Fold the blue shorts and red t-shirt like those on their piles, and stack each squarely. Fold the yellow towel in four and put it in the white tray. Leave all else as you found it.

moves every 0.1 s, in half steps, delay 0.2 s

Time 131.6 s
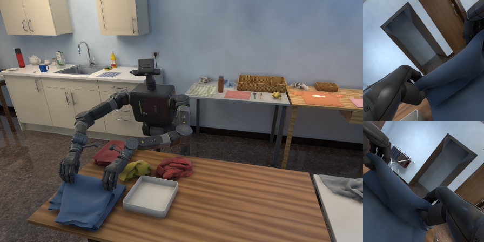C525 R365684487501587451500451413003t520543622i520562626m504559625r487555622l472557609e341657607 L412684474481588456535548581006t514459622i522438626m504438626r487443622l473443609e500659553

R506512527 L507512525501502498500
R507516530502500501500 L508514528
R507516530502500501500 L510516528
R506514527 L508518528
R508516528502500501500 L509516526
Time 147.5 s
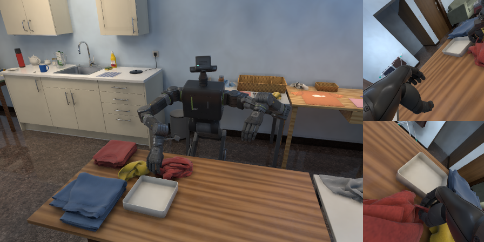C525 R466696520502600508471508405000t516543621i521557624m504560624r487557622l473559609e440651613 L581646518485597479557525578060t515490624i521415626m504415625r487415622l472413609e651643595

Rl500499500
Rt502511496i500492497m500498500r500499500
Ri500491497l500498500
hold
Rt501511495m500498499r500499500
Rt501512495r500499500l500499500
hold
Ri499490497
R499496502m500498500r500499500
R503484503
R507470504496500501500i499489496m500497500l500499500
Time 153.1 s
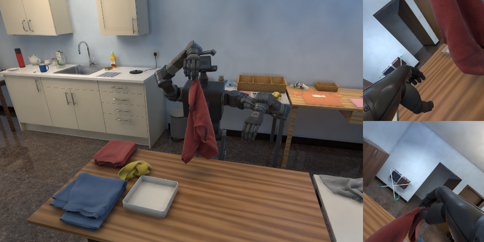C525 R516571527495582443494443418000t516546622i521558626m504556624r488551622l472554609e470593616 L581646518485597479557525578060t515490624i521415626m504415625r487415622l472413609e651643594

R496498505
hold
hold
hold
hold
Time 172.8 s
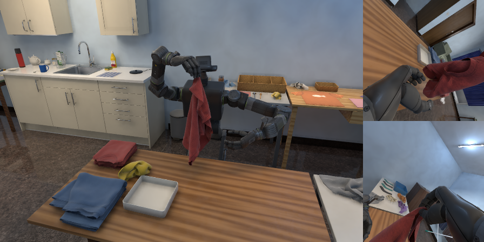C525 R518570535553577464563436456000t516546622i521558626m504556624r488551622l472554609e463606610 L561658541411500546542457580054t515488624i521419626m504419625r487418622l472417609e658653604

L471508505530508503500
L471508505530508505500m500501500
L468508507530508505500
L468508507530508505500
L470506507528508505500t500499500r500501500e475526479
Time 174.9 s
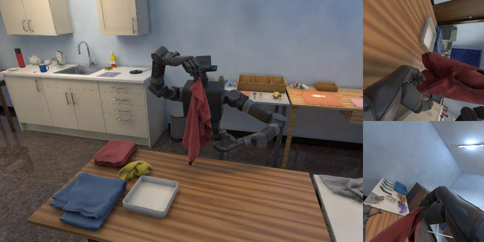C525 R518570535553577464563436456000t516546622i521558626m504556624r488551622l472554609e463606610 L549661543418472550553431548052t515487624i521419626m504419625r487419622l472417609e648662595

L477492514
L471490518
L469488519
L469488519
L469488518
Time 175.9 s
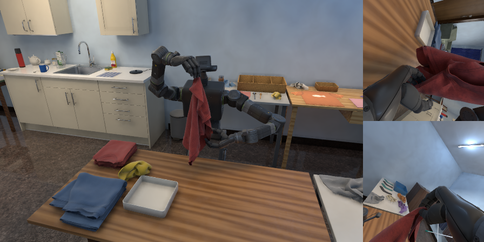C525 R518570535553577464563436456000t516546622i521558626m504556624r488551622l472554609e463606610 L537658549418472550553431549052t515487624i521419626m504419625r487419622l472417609e646662593

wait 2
Lt500499500r500503500l500503500
Lt500493499i500504499m500502499
Lt500498500i500502500m500502500l500501500
Lt500495500i500503500m500502500r500504500l500505500
L499498504t500491499i500505500m500504500r500505500l500506500
Lt500499500i500503500r500502500l500503500
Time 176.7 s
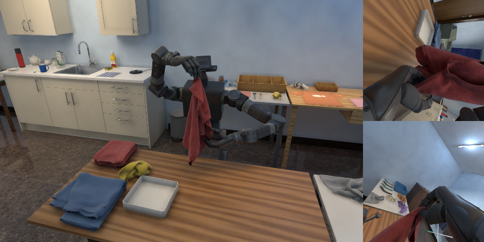C525 R518570535553577464563436456000t516546622i521558626m504556624r488551622l472554609e463606610 L537658549418472550553431548047t515483624i521422625m504421625r487422622l472419609e646662593

Lt500494499i500504499r500504500l500504500
Lt499504501i500499500r500499500l500498500
Lt500502500i500501500m500499500r500502500l500502500
Lt500497500i500503500m500501500r500503500l500503500
Lt500499500i500502500m500502500r500501500l500501500
Lt500496500i500502500m500501500r500503500l500503500
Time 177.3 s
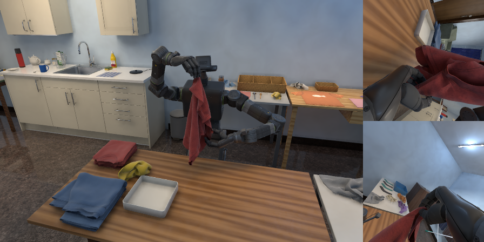C525 R518570535553577464563436456000t516546622i521558626m504556624r488551622l472554609e463606610 L537658549418472550553431548037t515478624i521427625m504425625r487428622l472426609e646662593

Lt501489498i500505499m500503499r500503500l500503500
Lt500502500i500500501m500502500r500499500l500499500
Lt500502500i500501500m500504500r500500499l501500500
Lt500498500i500502500m500500501r500502500l500502500
Lt501487498i500507499m500502500r500504500l500504500
Lt501483496i500508498m500502499
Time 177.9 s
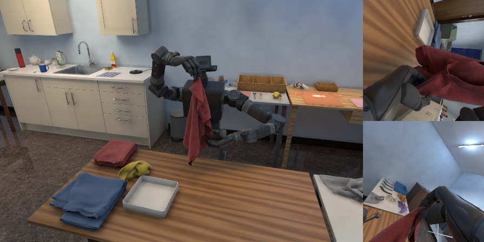C525 R518570535553577464563436456000t516546622i521558626m504556624r488551622l472554609e463606610 L537658549418472550553431548031t515475624i521430625m504429625r487430621l473428609e646662593

Lt501482495i500510498m500505499r500503500l500503500
Lt501489497m500505499r500503500l500503500
Lt500493498i500505499m500505499r500503500l500503500
Lt500496499i500504499m500504499r500504500l500504500
Lt500495499i500505499m500504500
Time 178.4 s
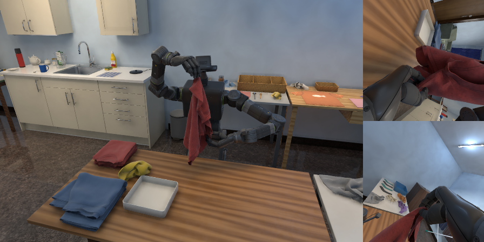C525 R518570535553577464563436456000t516546622i521558626m504556624r488551622l472554609e463606610 L537658549418472550553431548003t517455620i521441623m504435624r487435622l472433610e646662593

Lt500495498r500503500l500503500
Lt500494498i499506499m500503500r500503500l500503500
Lt500493497i499507498r500503500
Lm500502500l501502500
Lt501492497i500508498m500502500r500502500l501502500
hold
Lt501491497m500502500r500502500l500502500
Li499509497
Lt501490497m500502500r500502500l500502500
Lt501490496i499510497m500502499
Lm500503499l500502500
Lt501490495i500511496r500501500
Lr500501500
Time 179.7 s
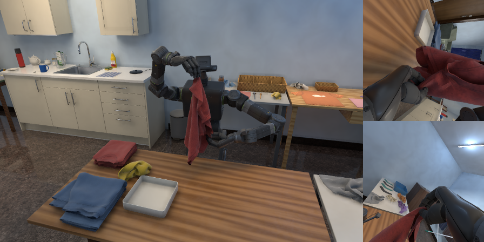C525 R518570535553577464563436456000t516546622i521558626m504556624r488551622l472554609e463606610 L537658549418472550553431548000t516454621i521441625m504442624r487445622l472443610e646662593

Lt501489495i500511496
hold
hold
hold
hold
hold
Li499511496
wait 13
R494498505501502498500 L505488497495500496500
R487498507503502497500 L513478492488500492500
R481502507506504495500 L524464483481500488500
R478502510508506494500 L529454480476500484500
R476504509510508495500 L534448477473500481500
R475502511509506492500e476508503 L534450477471500480500
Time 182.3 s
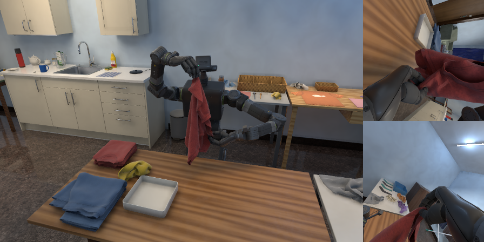C525 R515570535554576465561436453000t516546622i521558626m504556624r488551622l472554609e460608610 L540654547417481552549432555000t516454621i521441625m504442624r487445622l472443610e647658592

R478504510509506492500e475508505 L534450477471500480500e502460492
R476504509509506492500 L533450477472500483500
R476502509510506495500 L532448479472498483500
R476504509510506495500 L532450479472498483500
R478504510508508494500 L532448479471500480500
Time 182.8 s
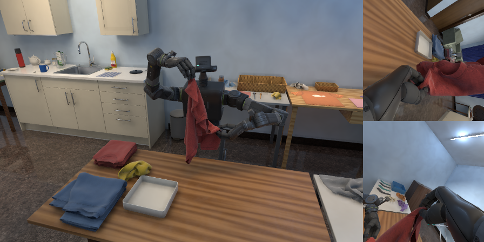C525 R510572537557576468554436445000t516545622i521558626m504556624r488551622l472554609e454611611 L549643540416508553539441571000t516454621i521441625m504442624r487445622l472443610e647649591

R476506509509508492500 L529448480473500481500
R476508509509506492500 L527448481473500481500
R476512509511506493500 L525448481472500483500r500501500
R478514510511506493500 L521446481472500483500
R479520508511508493500 L518444483470498482500
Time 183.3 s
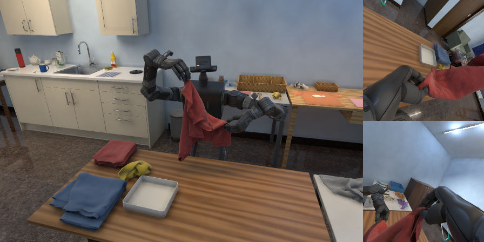C525 R505574538559575470547438437000t516545622i521558626m504556624r488551622l472554609e448614612 L557631534419534547530454584000t516454621i521441625m504442624r487445622l472443610e645641588

R479524506509508492500 L512444483471498480500
R479528506511508493500 L509442484473500481500
R479532506511506493500 L507440485473500481500
R479532506511506493500 L507440485472500483500e478454489
R481532507511506493500 L505440485470498482500
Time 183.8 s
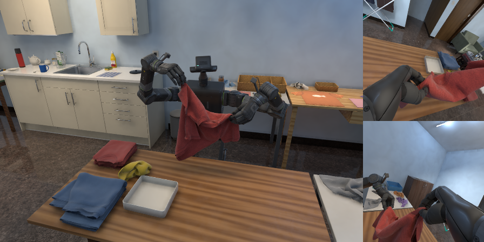C525 R500580539562574473538442428000t516545622i521558626m504556624r488551622l472554609e442621613 L561619528426557536523472593000t516454621i521441625m504442624r487446622l472443610e640632584

R481532507511508493500 L505440485470498482500
R481532507509508492500 L504442487473500481500
R479534506509508492500 L504442487473500481500
R481534507511506493500 L504442487472500483500
R484534505511506493500 L504442487470498482500
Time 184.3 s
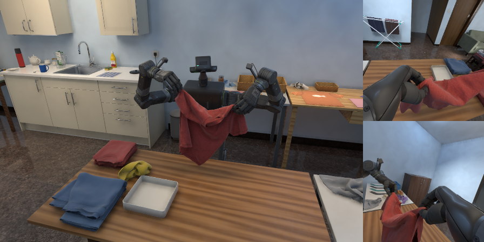C525 R496589540565572475530446421000t516545622i521558626m504556624r488551622l472554609e436629615 L563605523436574520520492598000t516454621i521441625m504442624r487446622l472443610e634622582

R490538505511506493500 L501442490470498482500
R495542503511508493500e481528513 L498442493473498481500
R504544501511508493500 L493442496473500481500
R513548500513508492500 L490442497472500483500
R522554497513510492500 L489444501472500483500
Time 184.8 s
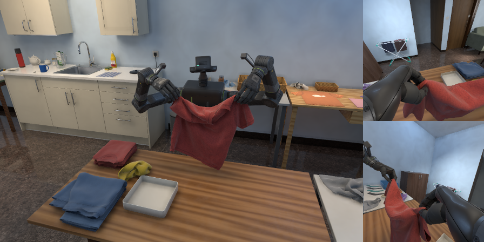C525 R493599540568570478521452415000t516545622i521558626m504556624r488551622l472554609e431637618 L565592519449586499520512597000t516454621i521441625m504442624r487446622l472443610e628612582

R529556495513510492500 L487444502470498482500
R535560494514510490500 L484442505471498480500
R538560493514510490500 L481444507471500480500
R540560494514510490500 L481442509472500483500
R540560494513510492500 L481444507472500483500
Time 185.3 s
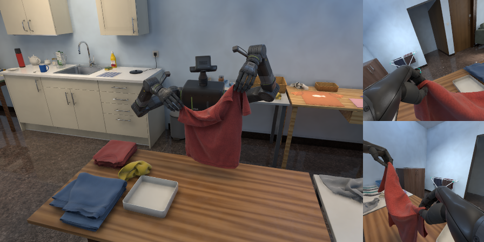C525 R500613539572567480510461408000t516545622i521558626m504556624r488551622l472554609e431646618 L562578518463590477523533592000t516454621i521441625m504442624r487446622l472443610e622604583

R540562494513510492500 L481444507472498483500e478468510
R538560493511510491500 L483448507472498483500e482470511
R531550495511508491500 L485454508475500486500e486476510
R524536497508506494500 L490466505483500488500
R513518498 L495480503489500494500
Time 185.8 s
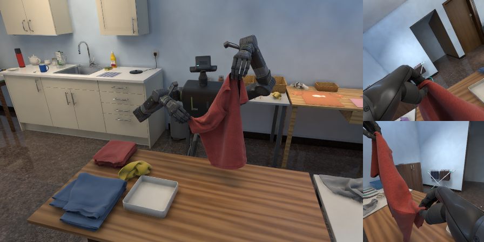C525 R510629536575563481500471404000t516545622i521558626m504556624r488551622l472554609e434654617 L558565518477587456529550582000t516454621i521441625m504442624r487446622l472443610e617596586

L497492503
hold
hold
hold
hold
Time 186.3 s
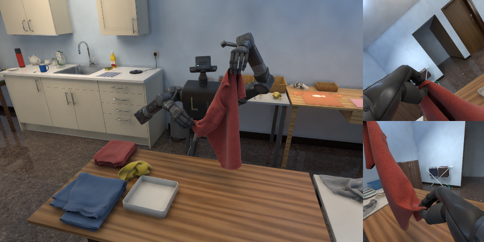C525 R513632536576562481497474403000t516545622i521558626m504556624r488551622l472554609e435656617 L558562518480584450531554579000t516454621i521441625m504442624r487446622l472443610e617595586

hold
hold
hold
hold
hold
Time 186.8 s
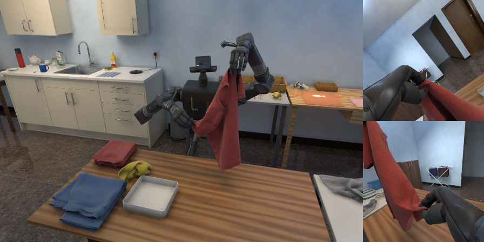C525 R512632536576562481497474404000t516545622i521558626m504556624r488551622l472554609e435656617 L558562518480584450531554579000t516454621i521441625m504442624r487446622l472443610e617596586

R499498504501500498500
hold
hold
L499496504
hold
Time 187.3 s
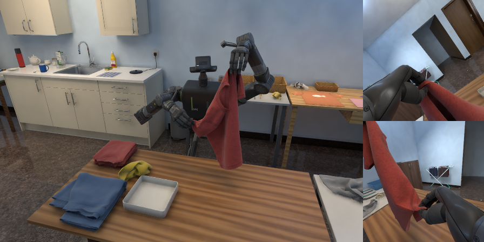C525 R512632536576562481497474403000t516545622i521558626m504556624r488551622l472554609e434656617 L558562518480584450531554579000t516454621i521441625m504442624r487446622l472443610e617596586

hold
hold
hold
hold
hold
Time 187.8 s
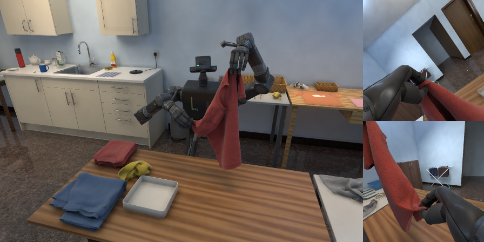C525 R512632536576562481497474403000t516545622i521558626m504556624r488551622l472554609e434656617 L558562518480584450531554579000t516454621i521441625m504442624r487446622l472443610e617595586

hold
hold
hold
hold
hold
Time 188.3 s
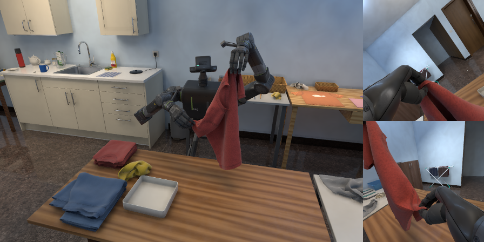C525 R512632536576562481497474403000t516545622i521558626m504556624r488551622l472554609e434656617 L558562518480584450531554579000t516454621i521441625m504442624r487446622l472443610e617595586

hold
hold
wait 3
R501498503
R504500501t501510495i500489496m500498499r500501500l500501500
R506502500t500500499i500495498m500501500r500505500l500505500
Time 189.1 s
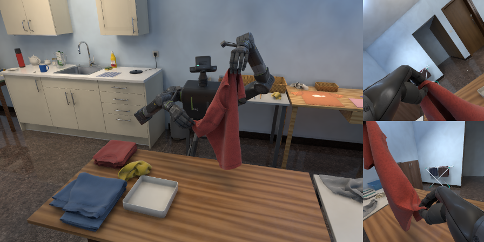C525 R512632536576562481497474403000t516545622i521558626m504556624r488551622l472554609e434656617 L558562518480584450531554579000t516454621i521441625m504442624r487446622l472443610e617595586

R506502500t500491502i500500499m500503501r500507500l500506500
R506502502t499486502i500505500m500507501r500508500l500506500
R504502501t500488502i500504500m500504501l500505500
R504502501t500489501i500508500m500507500r500508500l500508500
R504502501t500496500i500503500m500502500r500504500l500505500e500496500
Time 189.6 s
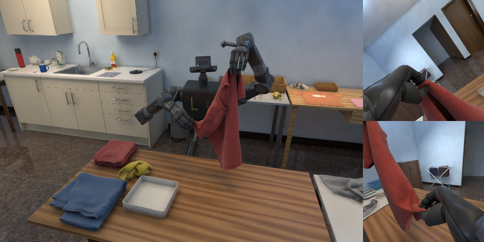C525 R514633535576562481497474403009t515536624i521559625m504560625r488559622l472560609e435656617 L558562518480584450531554579000t516454621i521441625m504442624r487446622l472443610e617595586

R506502502t500494500i500507500m500507500r500507500l500508500
R506500502t500498500i500503500m500503500r500503500l500504500
R506502502t500494500i500506500m500507500r500507500l500507500
R504502501t500497500i500502500m500502500r500503500l500503500
R501504503501500498500t500494500i500506500m500506500r500506500l500506500
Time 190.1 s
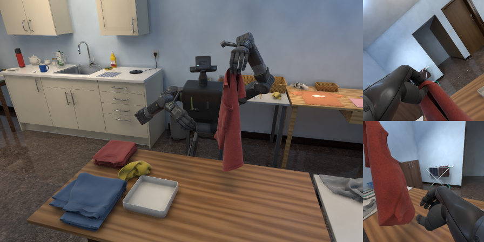C525 R515634535576562481497474403025t515527624i521567625m504567625r487567622l472569609e436656616 L558562518480584450531554579000t516454621i521441625m504442624r487446622l472443610e617595586

R496508505502502494500t500497500i500503500m500502500r500503500l500502500
R494512506505504491500t500495500i500505500m500505500r500505500l500505500
R491514508506504489500r500502500l500502500
R489514509506504489500t500495500i500504500m500505500r500504500l500505500
R487516508506504489500t500497500m500502500l500502500
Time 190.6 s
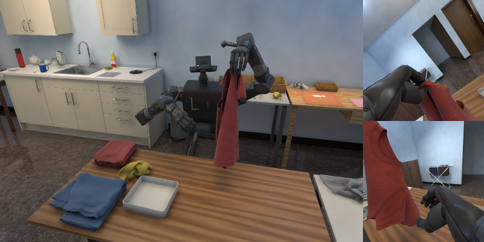C525 R515637535578559481495477403038t515521624i521573625m504573625r487574622l472576609e435659618 L558562518480584450531554579000t516454621i521441625m504442624r487446622l472443610e617595586

R489514509506504489500t500496500i500504500m500504500r500504500l501504500
R491516510506504489500
R486516510506506487500t500497500i500503500m500503500r500503500l500503500
R482518511507506485500t500497500m500502500l500502500
R479516512505506483500i500502500m500502500r500502500l500502500
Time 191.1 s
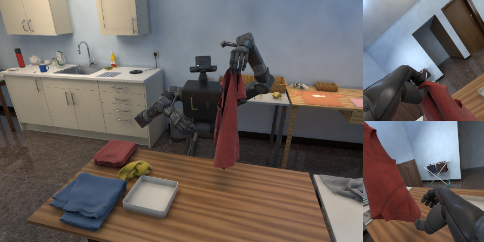C525 R513641537583552481489482402048t515516624i521578625m504579625r487579622l473581609e433665621 L558562518480584450531554579000t516454621i521441625m504442624r487446622l472443610e617595586

R479518512506506481500t500497500i500502500m500502500r500502500l500502500
R479518514506506481500r500502500l500502500
R479516512505506483500
R487510508504504489500
R494502505
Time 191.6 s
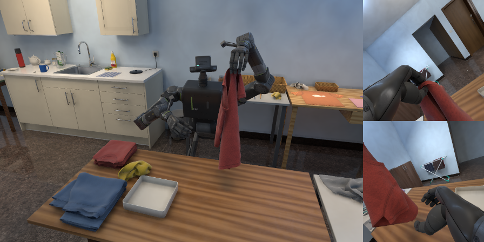C525 R508645540589540479481490402054t515512624i521581625m504581625r487582622l472584609e430673628 L557562518480584450531554579000t516454621i521441625m504442624r487446622l472443610e617595586

hold
hold
hold
hold
hold
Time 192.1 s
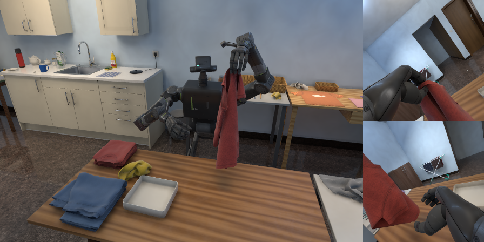C525 R507646540590537478480492402055t515512624i521581625m504581625r487582622l472585609e430674629 L558562518480584450531554579000t516454621i521441625m504442624r487446622l472443610e617595586

R501498503
hold
hold
R501496503
hold
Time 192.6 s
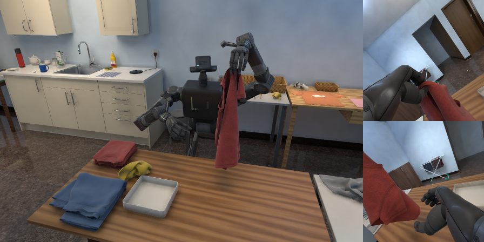C525 R507646540590537478480492402055t515512624i521581625m504581625r487582622l472585609e430674629 L557562518480584450531554579000t516454621i521441625m504442624r487446622l472443610e617595586

hold
R499498502
hold
hold
hold
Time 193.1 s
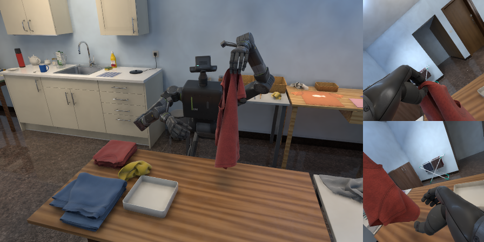C525 R507646540590537478480492402055t515512624i521581625m504581625r487582622l472585609e430674629 L557562518480584450531554579000t516454621i521441625m504442624r487446622l472443610e617595586

hold
hold
hold
hold
hold
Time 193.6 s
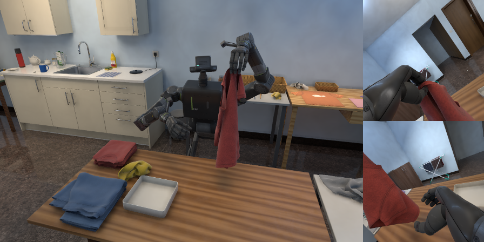C525 R507646540590537478480492402055t515512624i521581625m504581625r487582622l472585609e430674629 L557562518480584450531554579000t516454621i521441625m504442624r487446622l472443610e617595586

hold
hold
hold
hold
hold
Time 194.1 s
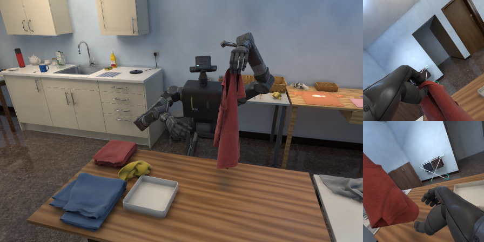C525 R507646540590537478480492402055t515512624i521581625m504581625r487582622l472585609e430674629 L557562518480584450531554579000t516454621i521441625m504442624r487446622l472443610e617595586

hold
hold
hold
hold
hold
R499494502499500497500 L501498504500506500500
